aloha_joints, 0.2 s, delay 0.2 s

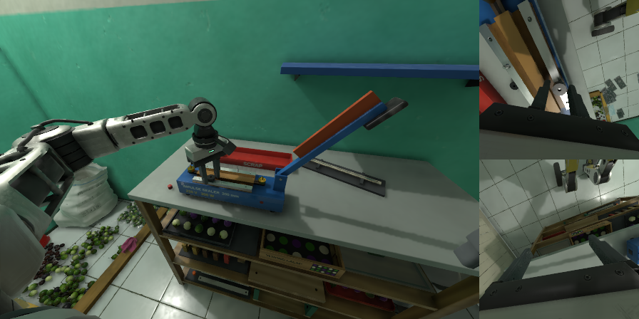R joints 129 66 -103 125 -64 100 -120, 318 -251 220, 0 0 -100, 0 100 0, 110. L joints 83 55 -77 101 87 -97 108, 451 268 95, 0 0 -100, -89 45 0, 34. Torso joints 384. Base. Camera 122 34 426, 77 32 -56, 38 -93 0
[1.442, 0.966, -1.349, 1.760, 1.523, -1.694, 1.886, 0.31, 2.248, 1.151, -1.791, 2.189, -1.117, 1.738, -2.098, 1.00, 0.384, 0.000, 0.000, 0.000]

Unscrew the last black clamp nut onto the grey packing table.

[1.429, 0.965, -1.343, 1.757, 1.516, -1.694, 0.968, 0.31, 2.243, 1.154, -1.795, 2.195, -1.125, 1.731, -2.097, 1.00, 0.387, 0.000, 0.000, 0.000]
